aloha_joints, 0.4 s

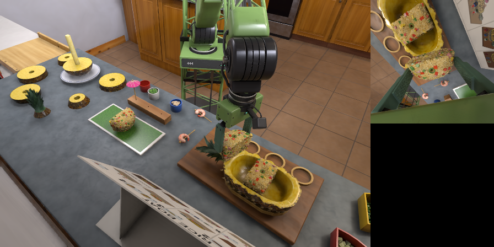R joints -9 41 78 0 60 -34, 961 138 172, 0 -1 -100, 69 -73 1, 99. Torso joints 580. Base. Camera 1417 64 650, -72 -9 -69, -12 99 -1
[-0.154, 0.716, 1.370, -0.008, 1.054, -0.601, 0.95, 0.580, 0.000, 0.000, 0.000]

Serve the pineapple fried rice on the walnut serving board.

[-0.192, 0.765, 1.291, 0.000, 1.088, -0.808, 0.85, 0.580, 0.000, 0.000, 0.000]
